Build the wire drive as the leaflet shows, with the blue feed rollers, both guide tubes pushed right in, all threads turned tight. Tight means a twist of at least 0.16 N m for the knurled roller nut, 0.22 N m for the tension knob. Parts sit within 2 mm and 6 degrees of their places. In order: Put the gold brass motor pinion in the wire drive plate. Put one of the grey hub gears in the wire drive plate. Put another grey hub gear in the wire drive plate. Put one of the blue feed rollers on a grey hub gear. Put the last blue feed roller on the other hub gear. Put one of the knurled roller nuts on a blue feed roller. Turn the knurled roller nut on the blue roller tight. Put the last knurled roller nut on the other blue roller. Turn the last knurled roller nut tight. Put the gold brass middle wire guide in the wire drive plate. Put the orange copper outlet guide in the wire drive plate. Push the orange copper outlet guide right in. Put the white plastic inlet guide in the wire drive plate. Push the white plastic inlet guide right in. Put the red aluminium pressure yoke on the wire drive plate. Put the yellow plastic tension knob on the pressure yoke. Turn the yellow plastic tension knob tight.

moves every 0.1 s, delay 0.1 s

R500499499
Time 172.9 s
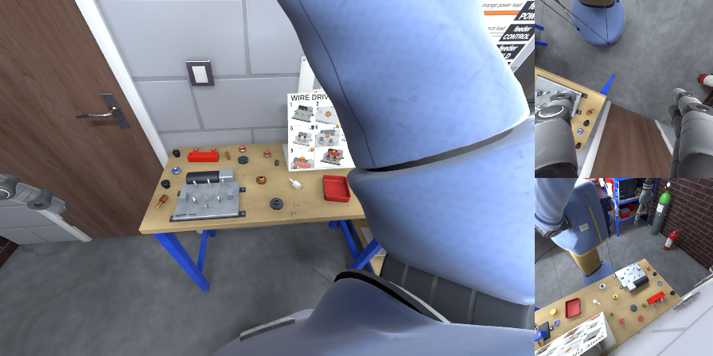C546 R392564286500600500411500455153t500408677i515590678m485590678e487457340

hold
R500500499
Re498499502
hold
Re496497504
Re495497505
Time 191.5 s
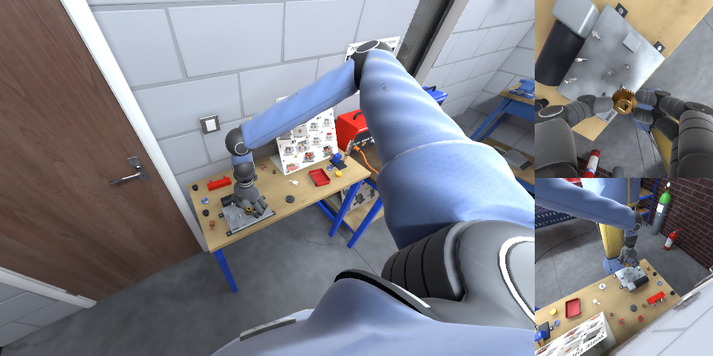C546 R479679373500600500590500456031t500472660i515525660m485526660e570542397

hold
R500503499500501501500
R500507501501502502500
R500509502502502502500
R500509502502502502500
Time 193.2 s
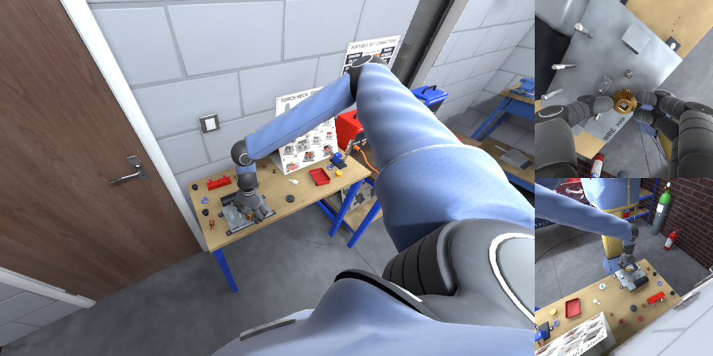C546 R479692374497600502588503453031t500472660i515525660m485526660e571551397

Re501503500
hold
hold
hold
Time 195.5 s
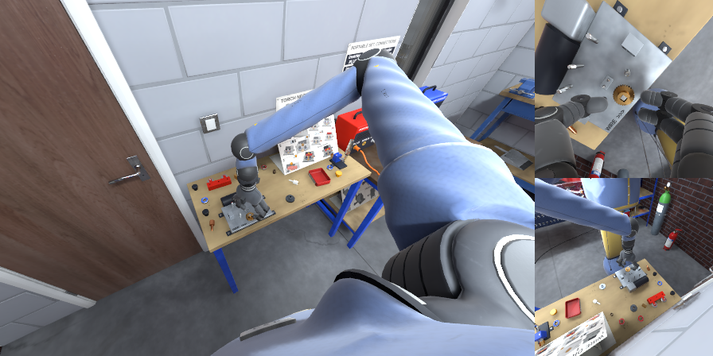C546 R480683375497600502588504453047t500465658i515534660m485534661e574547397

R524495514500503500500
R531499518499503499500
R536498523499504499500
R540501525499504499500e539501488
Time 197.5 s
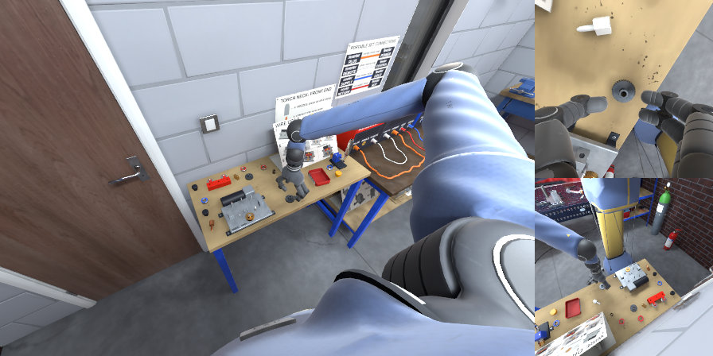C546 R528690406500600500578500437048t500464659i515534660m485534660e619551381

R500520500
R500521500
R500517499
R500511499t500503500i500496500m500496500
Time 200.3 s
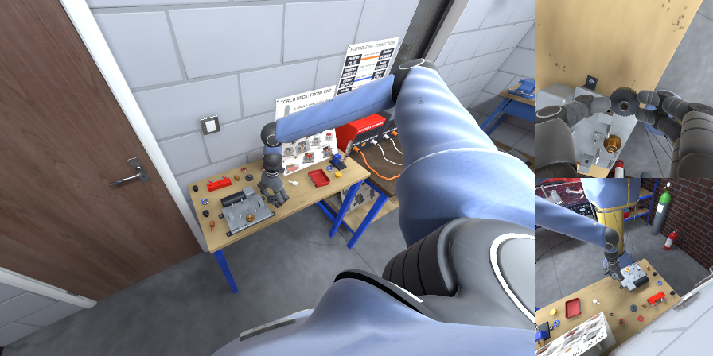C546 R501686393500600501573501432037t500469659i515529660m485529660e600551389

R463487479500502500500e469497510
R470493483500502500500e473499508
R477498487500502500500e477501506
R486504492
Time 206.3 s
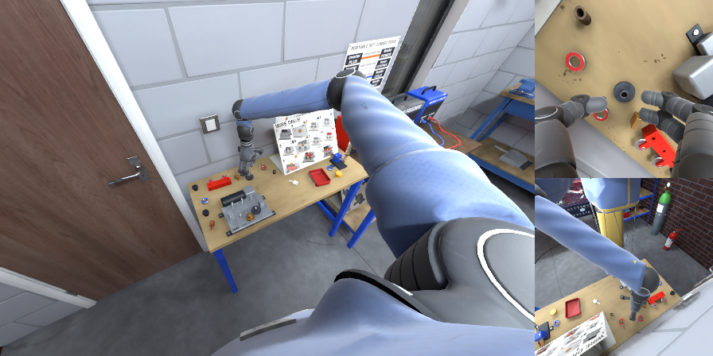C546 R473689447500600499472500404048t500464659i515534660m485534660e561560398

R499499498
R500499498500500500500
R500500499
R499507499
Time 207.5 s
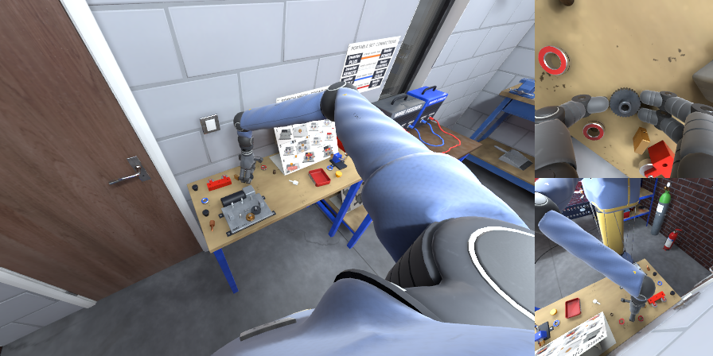C546 R472702447500600500472500404042t500467659i515531660m485531660e557568397

R500499498i500495501m500500499
Rt500500499i500500501m500499499
Rt500506497i500496498m500494498
Rt500512494i500490495m500489496
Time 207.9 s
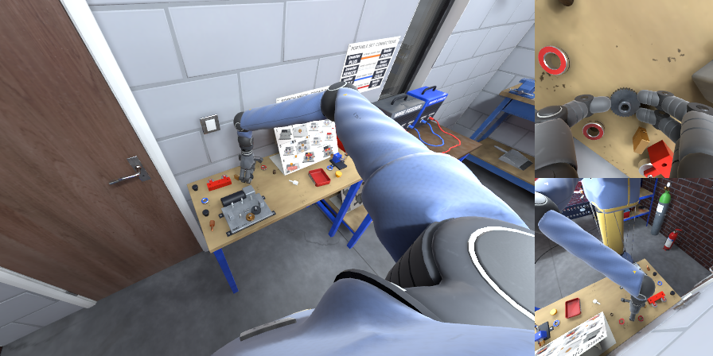C546 R472702447500600500472500404037t500469659i515529660m485530660e557568398

Rt500515494i500488495m500488496
Rt500516493i500488495m500487495
Rt500516492i500487494m500486495
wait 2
R500491499
R499482497e500491501
R498474492500498500500e503485501
R497472484500496500500e505484501
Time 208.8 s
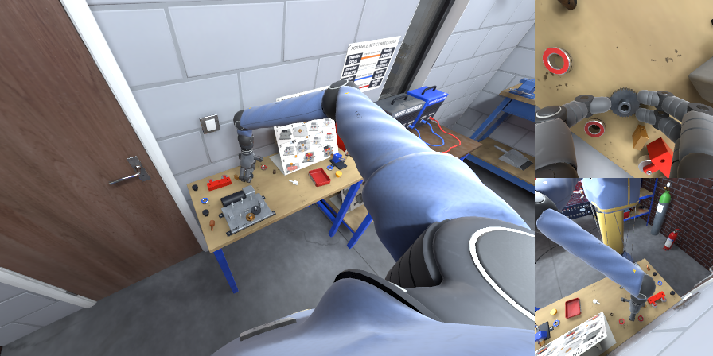C546 R472698446500600500472500404037t500470659i515529660m485530660e559564398

R496472473500494500500
R495475463500493500500
R495477455500491500500
R495480450499490500500
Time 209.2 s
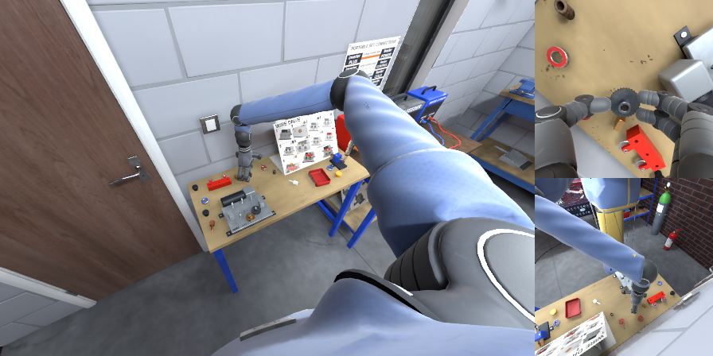C546 R471688436500600501479501402037t500470659i515529660m485530660e564559398

R494483446499489500500
R495488445499489499500
R496490445499489499500
R496492445499490500500
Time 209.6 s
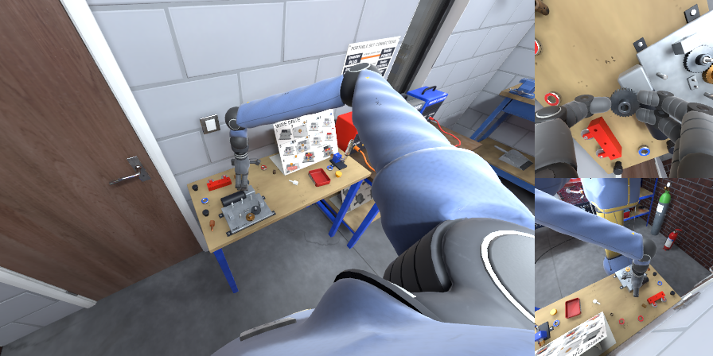C546 R469682415500600501495501400037t500470659i515529660m485530660e569555397

R496493444499490500500e499495501
R497495445499489500500e496496501
R497496449499490500500e495499501
R497498455499492500500e494502501
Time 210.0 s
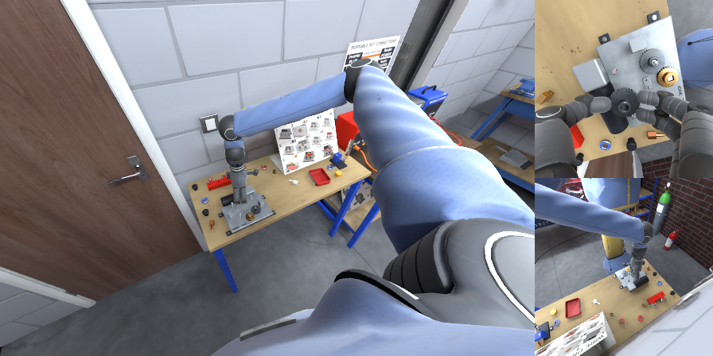C546 R468679392499600502510502401037t500470659i515529660m485530660e569553398

R497502464499493500500
R498506472499495499500
R499509483500497499500
R499509491
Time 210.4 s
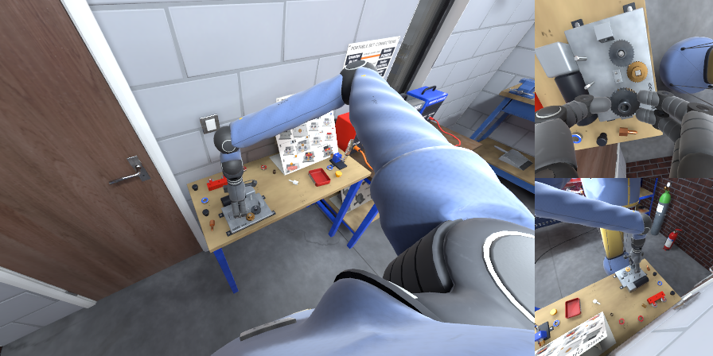C546 R468680376499600501520501402037t500470659i515529660m485530660e565554398

R500505496499500500500
R500501498
hold
hold
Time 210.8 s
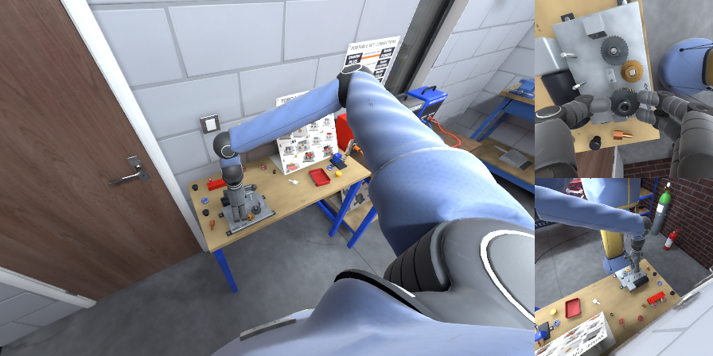C546 R468683374500600501521501402037t500470659i515529660m485530660e564557398

R499500498
R499502498501500501500
R499504498
R500505499
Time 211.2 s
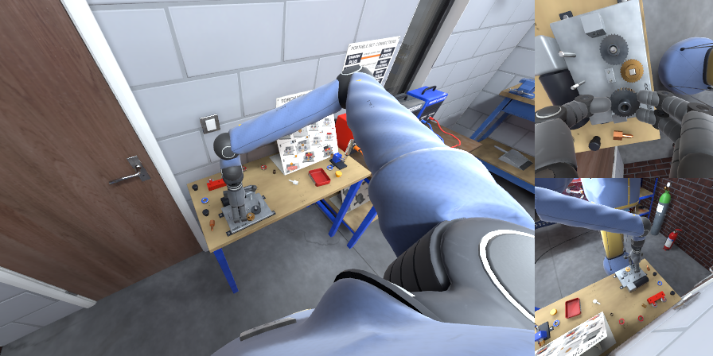C546 R467685374499600501521501402037t500470659i515529660m485530660e564558398

R500506499
R499506499
R499505498
R500504499
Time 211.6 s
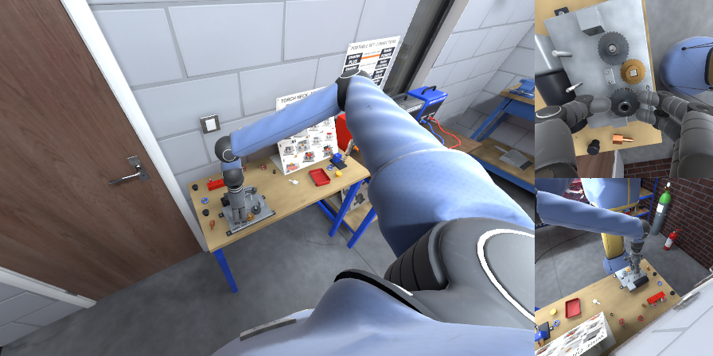C546 R467688374499600501521501402037t500470659i515529660m485530660e564560398

R500506499
R499508499
R499509499
R499508499e500503500
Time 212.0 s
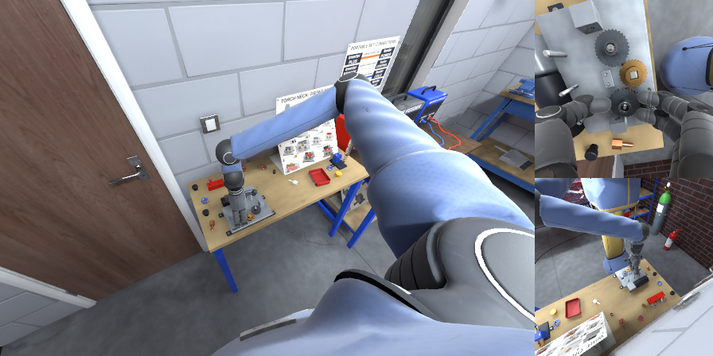C546 R467691374499600501521501402037t500470659i515529660m485530660e564562398

R499506499e500502500
R499503499
Rt500516493i500486493
hold
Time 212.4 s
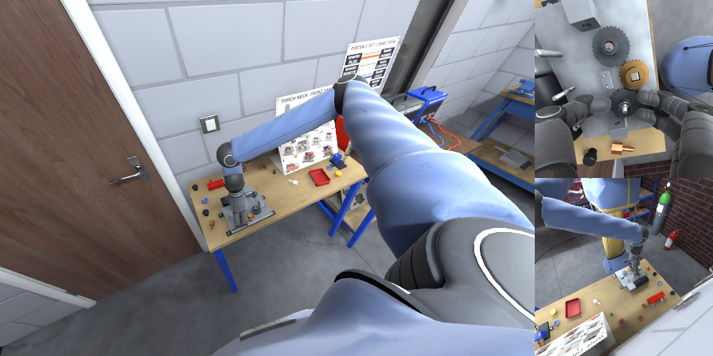C546 R467694374499600501521501402037t500470659i515529660m485530660e563563398

hold
Rt500508497i500493497m500493498
Rt500500499i500500501m500499500
Rt500498500i500502500m500501500
Rt500497500i500503500m500503500
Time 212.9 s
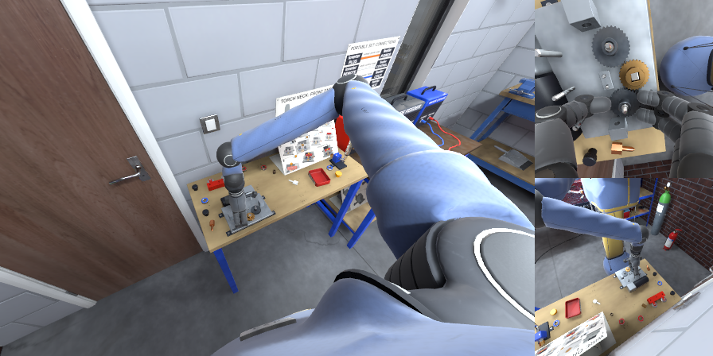C546 R467694375499600501521501402038t500469658i515529660m485530660e563563398

Rt500496500i500504500m500504500
hold
hold
hold
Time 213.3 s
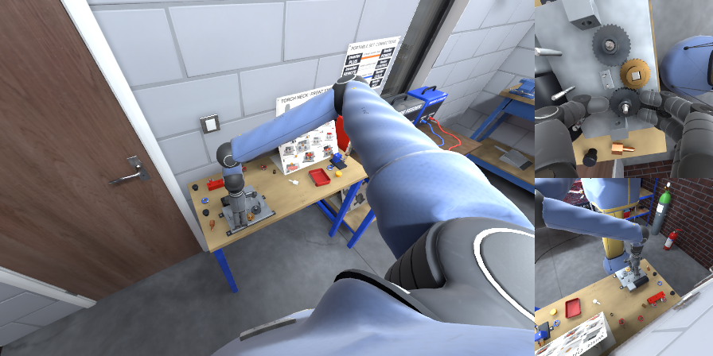C546 R467694374499600501521501402046t500465658i515533660m485534660e563563398

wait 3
R500498498m500499500
R500493498
R499485499
R498478500t500499501i500499500
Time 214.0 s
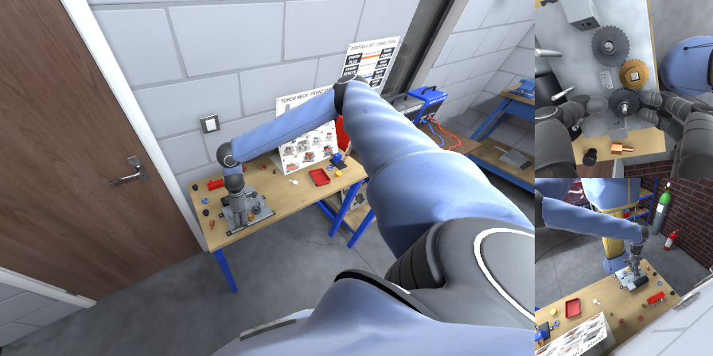C546 R467693374499600501521501402046t500465658i515533660m485533660e563562398

R496474501500501500500t500504500i500496499m500496499
R489477504500505500500t500502500i500497500m500497500
R480485509500510499500t500503499i500497499m500496499
R471493516500514499500t500501500i500500501m500499500
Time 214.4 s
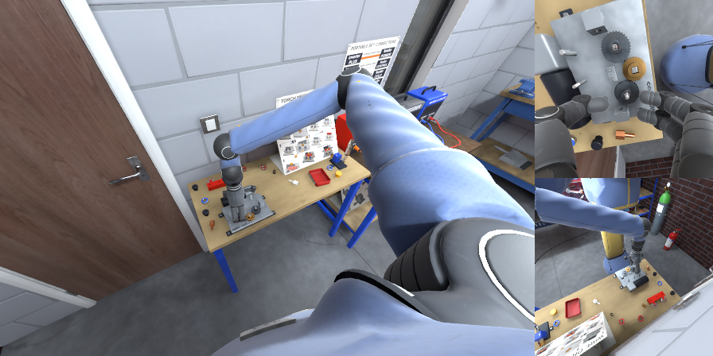C546 R465684375498600501518502402042t500467659i515531660m485531660e563557398

R463497521500518500500e470502502
R457499524500522500500m500501500e465504500
R453499525500524500500e459508500
R451499527500525500500i500500499e458508498
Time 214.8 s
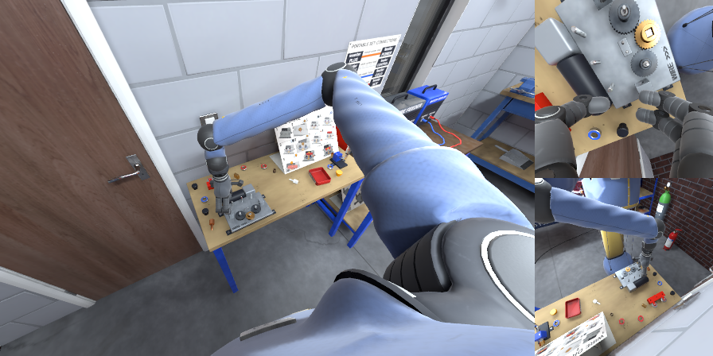C546 R451681384499600501492501400040t500468659i515531661m485530660e550556399

R451503526500525500500e457513496
R452501526501524500500e458510495
R457505522501522500500e460510494
R464505520501518500500e462501494
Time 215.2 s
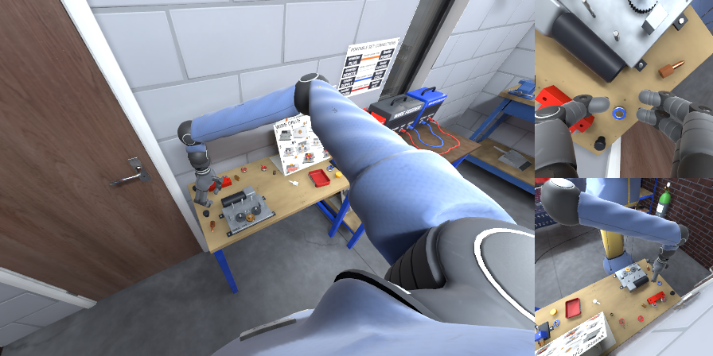C546 R428684397500600499453500412041t500468659i515531660m485531660e528562397

R471505517502514501500e468494494
R482510509502509501500
R491510504501505501500
R498510500
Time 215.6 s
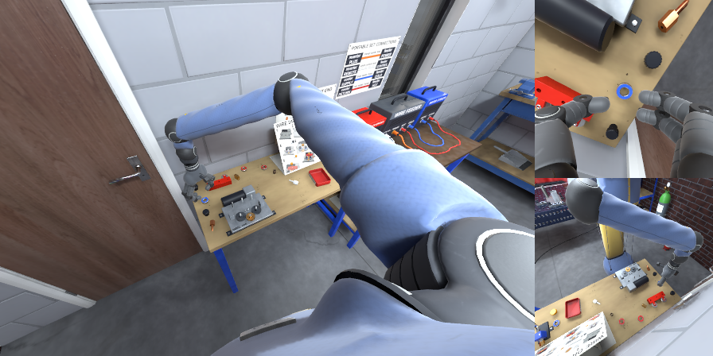C546 R418688403500600500438500422041t500468659i515531660m485531660e518562395

R499504499
hold
hold
R500506498
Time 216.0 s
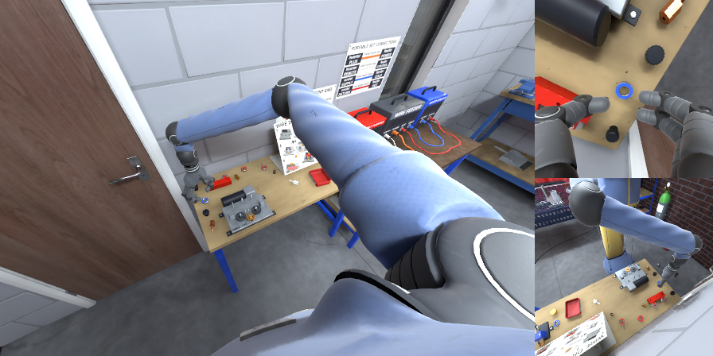C546 R417690403500600500437500422041t500468659i515531660m485531660e518563394

R501515498
R502522498
R502523498
R501518498
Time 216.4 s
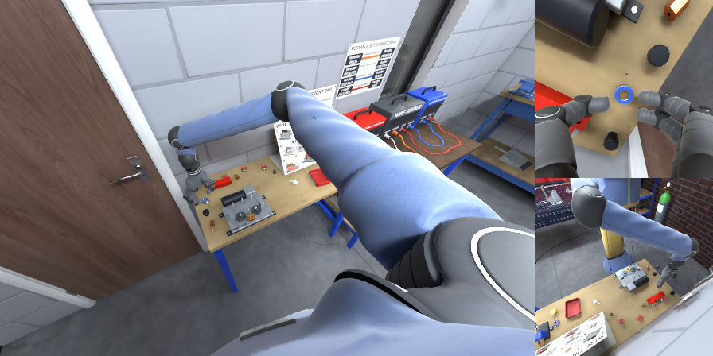C546 R418696403500600500437500422041t500468659i515531660m485531660e517567394

R500512498t500505500i500496500m500496500
R499505499i500495500
R500501499t500505500m500495500
Rt500503500i500495500m500496500
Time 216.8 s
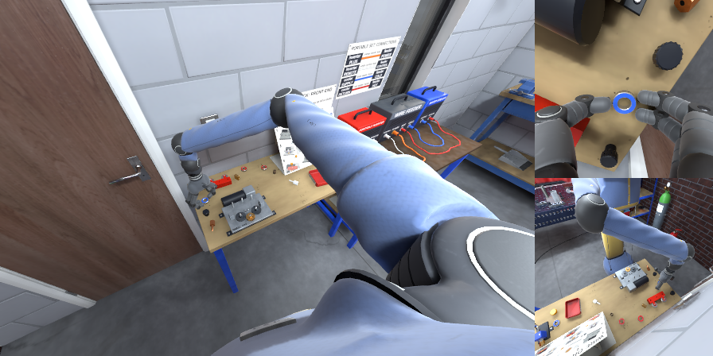C546 R418702403500600500437500422035t500471659i515528660m485528660e517571393

Ri500495500m500496500
Rt500497500i500500501m500496500
Rt500498500i500499500m500500501
Rt500505497i500495498m500497498
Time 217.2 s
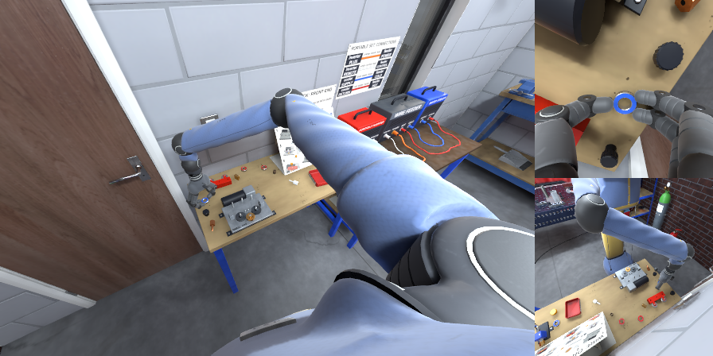C546 R418702403500600500437500422029t500473659i515525660m485524660e517571393

Rt500512494i500490495m500492496
Rt500510495i500492496m500493496
Rt500509496i500492496m500493497
Rt500510496i500491496m500492497
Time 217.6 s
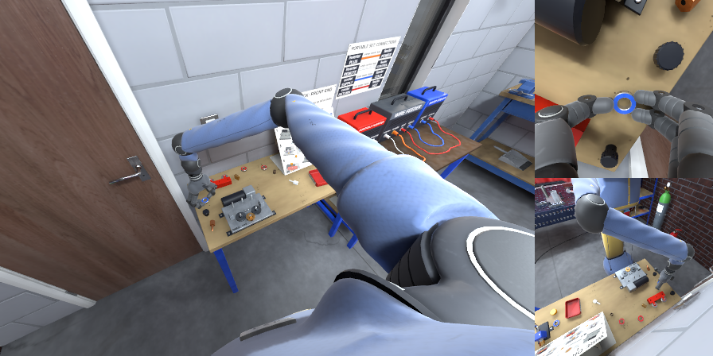C546 R418702403500600500437500422027t500474657i515524660m485523659e517571393

Rt500511496i500490496m500490497
Ri500489496
Rm500490496
R500498499
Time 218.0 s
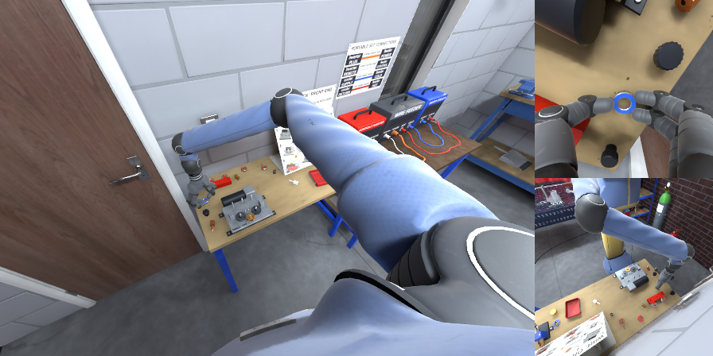C546 R418702403500600500437500422027t500474658i515524660m485523660e517571393

R500491499
R501483498500499500500e498489502
R505475495500496500500
R511472492500491500500t500512495i500489494m500490495
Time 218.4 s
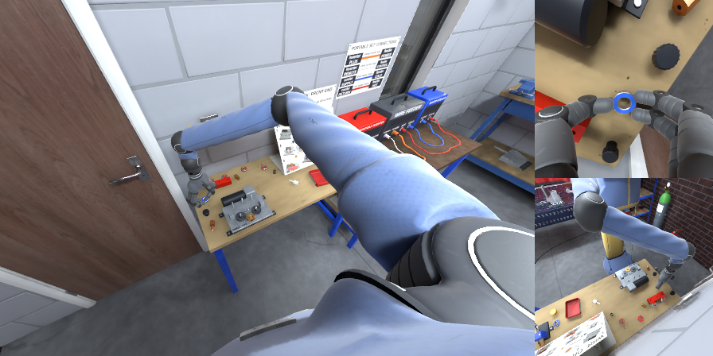C546 R418698403500600500438500422027t500474658i515523660m485523660e518568394

R521472489500484500500t500514494i500487494m500489495
R531474485500477499500t500515493i500486493m500487494
R540477483500473499500t500516492i500485492
R545480483500470500500m500486493
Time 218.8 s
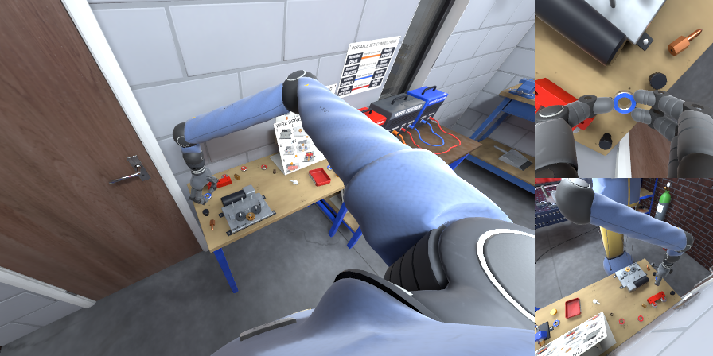C546 R427687399500600501457500410027t500474658i515524661m485523660e527558397

R549486484499469500500e544480504
R550490485499470499500
R551493485500470499500
R551495486500470499500
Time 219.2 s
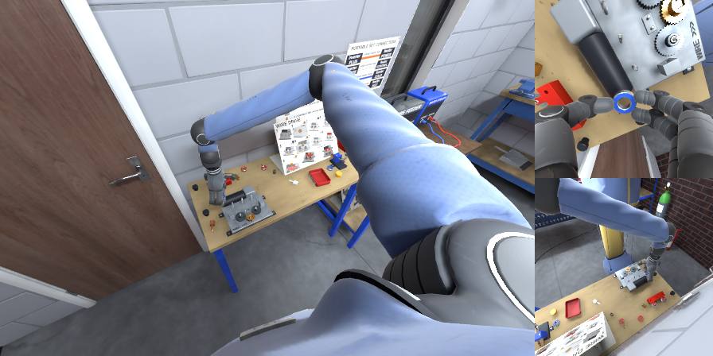C546 R447682393499600501499501400027t500474658i515524661m485523660e545550399

R551495486499470499500
R550495486499471499500e544487496
R546496487500473499500
R539497489500477499500
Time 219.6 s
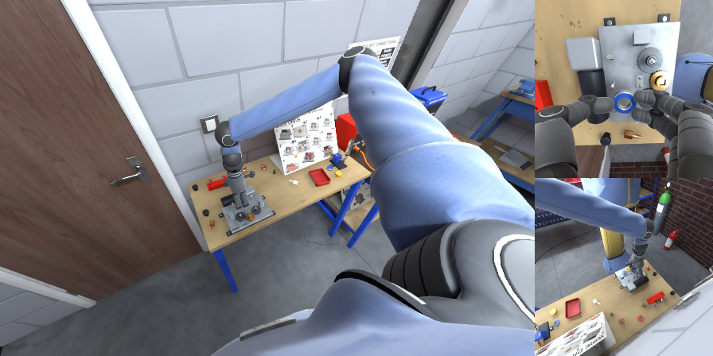C546 R469680387499600501543502410027t500474658i515524661m485523660e565545398

R531501491499482499500
R524505493499486499500
R514509495500491499500
R506509497
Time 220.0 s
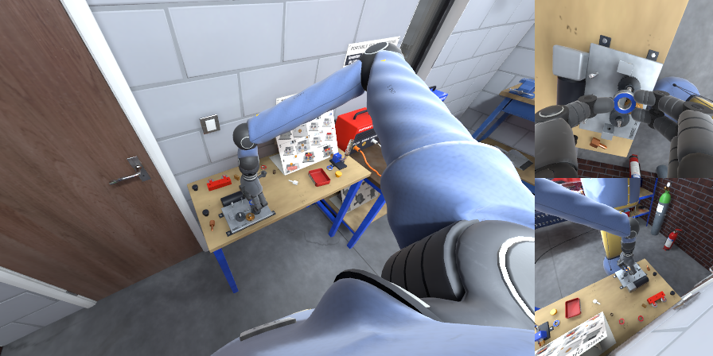C546 R483681384499600501567501425027t500474658i515524661m485523660e577543396

R501505498
hold
R499498499500500500500
hold
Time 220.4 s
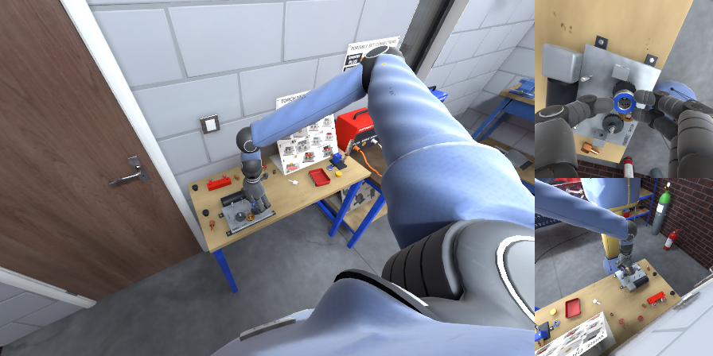C546 R484684383500600501569501428027t500474658i515524661m485523660e578545396

R500499499
hold
R500501499499500500500
R500503499
R500505499
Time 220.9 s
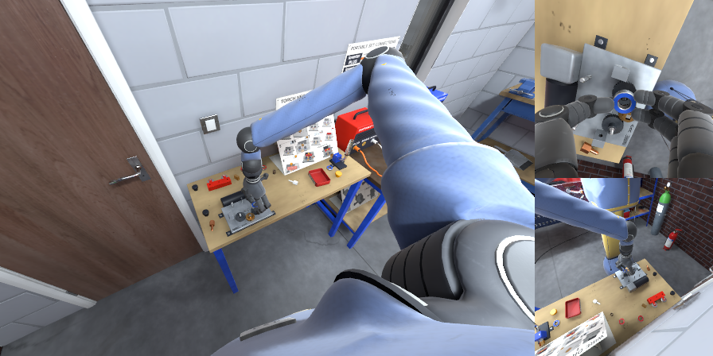C546 R485685384500600500569500428027t500474658i515524661m485523660e578546396

R500506499
R500507499
R500506499
R500505498e500504500
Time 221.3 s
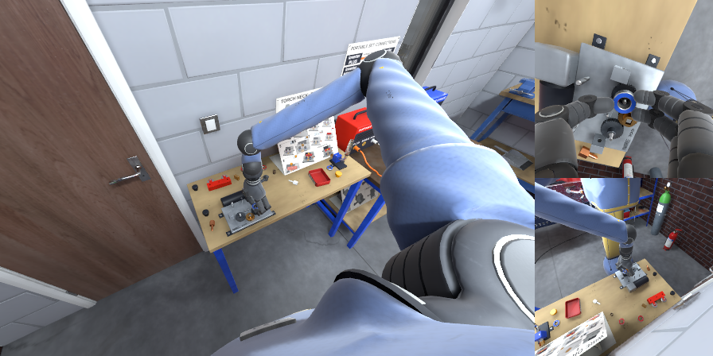C546 R485688384500600500569500428027t500474658i515524661m485523660e578547396

R499505498e499504500
R499505498e500504501
R499503499e503504500
R500502499e502501500
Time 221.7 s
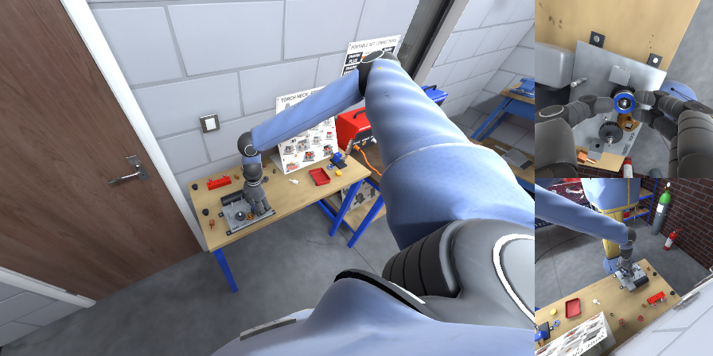C546 R485690384500600500569500428027t500474658i515524661m485523660e577549396

hold
hold
hold
Rt500515493
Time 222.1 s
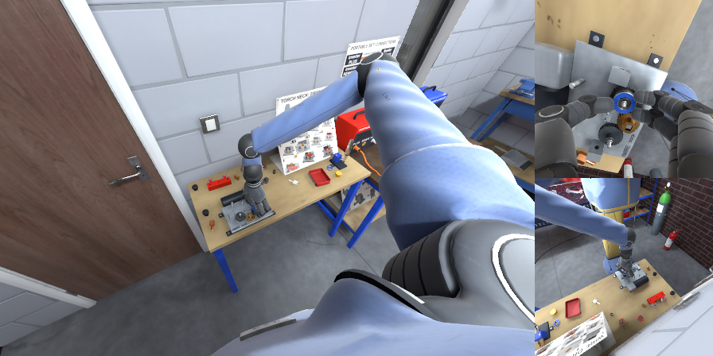C546 R485691384499600500569500428026t500474658i515524660m485522660e576548396

Rt500512495i500488494m500490495
Rt500504498i500496498m500496498
R499498499500500500500t500499500i500501500m500501500
Rt500498500i500502500m500502500
Rt500496500i500504500m500504500
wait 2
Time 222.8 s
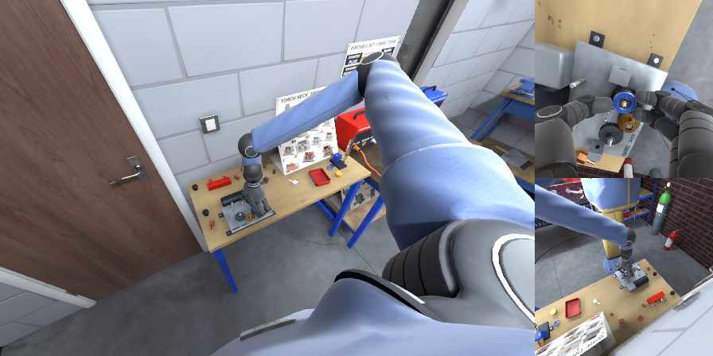C546 R485691384499600500569500428032t500471658i515526660m485525660e577548396

Rm500502500
Rt500500501
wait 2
Rt500501500
R500496499
R500489499
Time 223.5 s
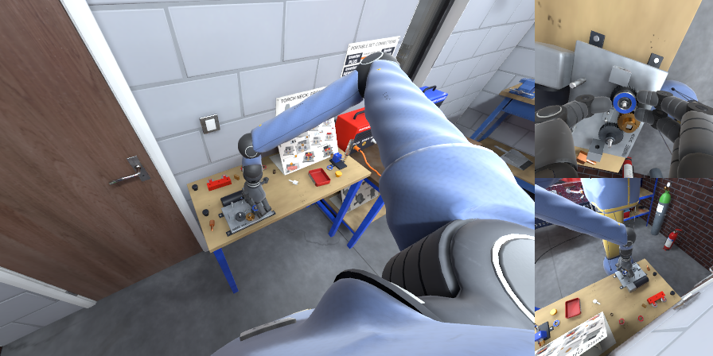C546 R485691384499600500569500428035t500470659i515528661m485527660e577548396

R500482499t500497500i500503500m500503500
R502477501500502500500t500497500
R506477504500506500500
R515482511500512500500
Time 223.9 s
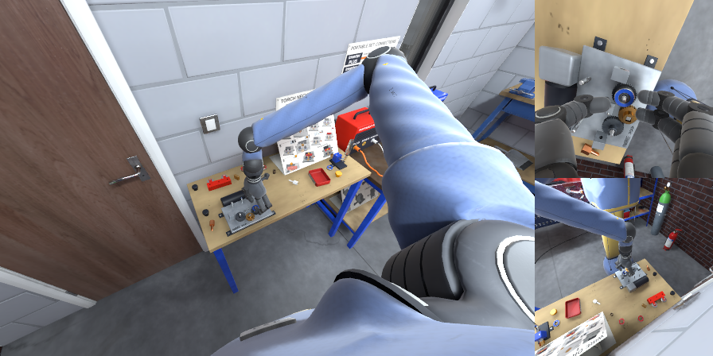C546 R486682385499600500566501425040t500468659i515530661m485530660e581544395

R523490517500518500500
R531495524500525500500e535500490
R538498529500530499500e538502488
R542498532500533499500e541505486
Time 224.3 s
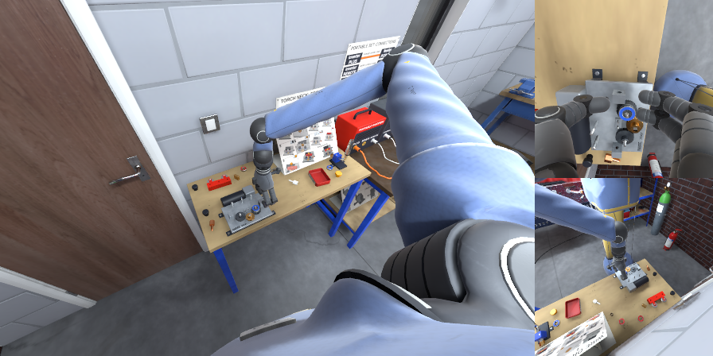C546 R497680393499600500542501409040t500468659i515531661m485530660e591543392

R543499532500534499500e541506485
R543499534500534500500e536505485
R543500534500534499500e535507485
R543499534500535499500e530505486
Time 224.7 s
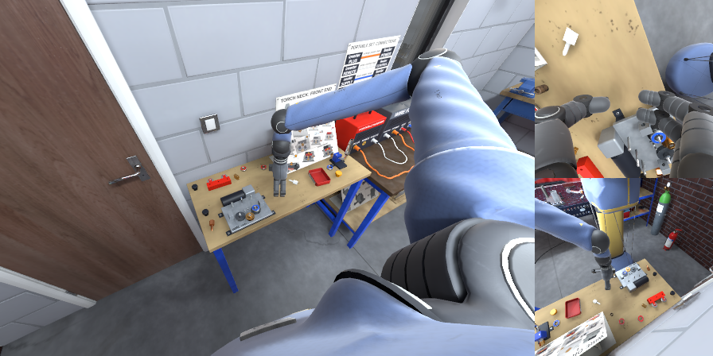C546 R517680410499600499487499401040t500468659i515531661m485530660e611545385

R544500533501535499500e527505486
R544500534501534499500e526507486
R544500533501534499500e523508487
R543499534501534499500e519506489
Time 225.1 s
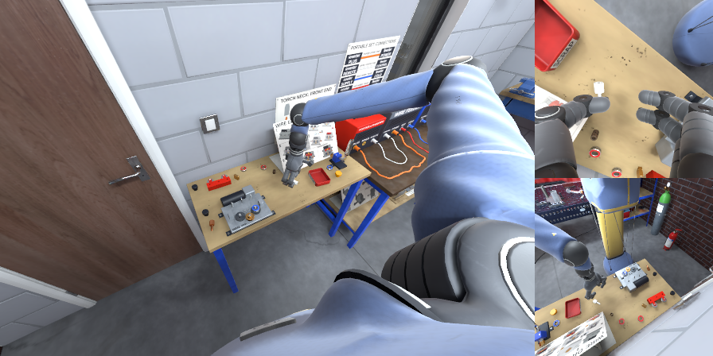C546 R533681423499600499444499417040t500468659i515531661m485530660e620547380

R543499533501534499500e517504490
R543500533501534500500e514506491
R543500534501535500500
R543501534500535499500
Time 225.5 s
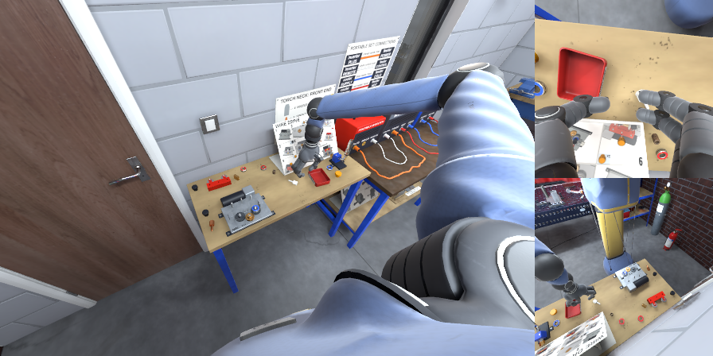C546 R554682441499600500408499461040t500468659i515531661m485530660e629551374

R543501533500534499500
R543500533501534499500e502507498
R543500533501534499500e498506501
R541500532501532499500e496508504
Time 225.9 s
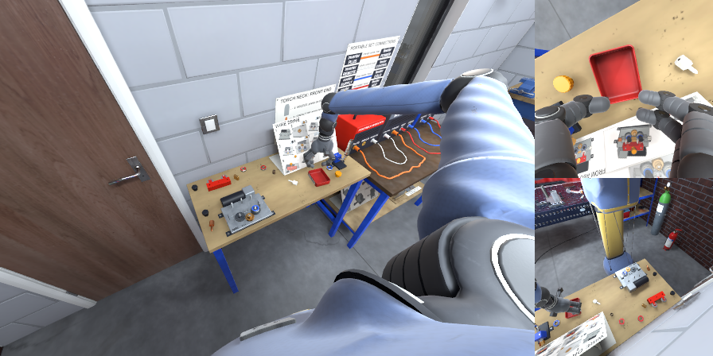C546 R573682455499600499401499511040t500468659i515531661m485530660e630552373

R538501529501530499500e493508505
R531505523501525499500e491509507
R523507518501519499500
R514509511501511499500
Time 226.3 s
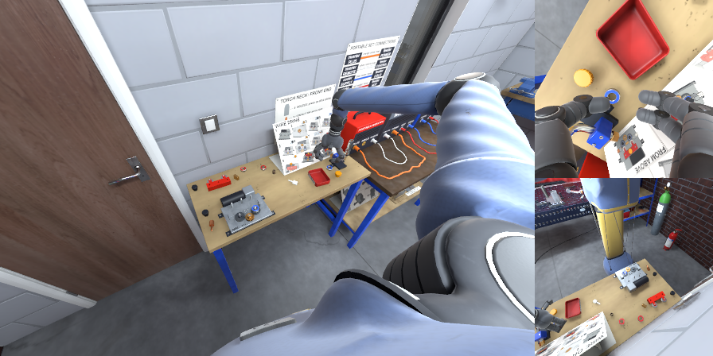C546 R586686467499600499412500547040t500468659i515531661m485530660e628555375

R508509504501505499500
R502504500501502499500
hold
R499498498501500500500
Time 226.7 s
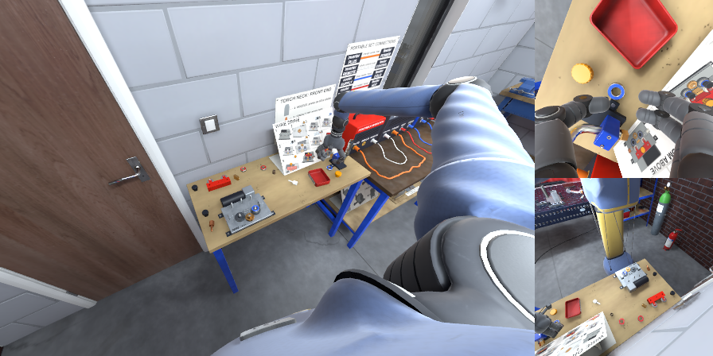C546 R589689468500600500415500552040t500468659i515531661m485530660e627557375

hold
R500500499
R502504498
R504509496
